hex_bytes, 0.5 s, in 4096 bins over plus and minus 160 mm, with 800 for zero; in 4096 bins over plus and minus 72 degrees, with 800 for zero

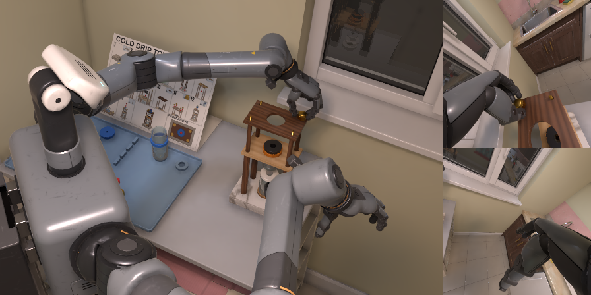R 283 977 733, 0 100 0, 92 0 40, 96, tips 17 -13 122, 29 106 123, 6 107 125, -18 107 121. L 265 1152 1247, -1 100 0, -99 -1 11, 22, tips 17 -28 124, 25 -67 124, 6 -66 124, -13 -42 57. Base. Camera 2315, 2 72 69, 100 -3 0

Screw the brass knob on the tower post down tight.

8008008008008008000008008008008008008008008008008008008008077FA7F380E80322CBD37FA8197FF8038097FE8007DD7F98017F8812800800800
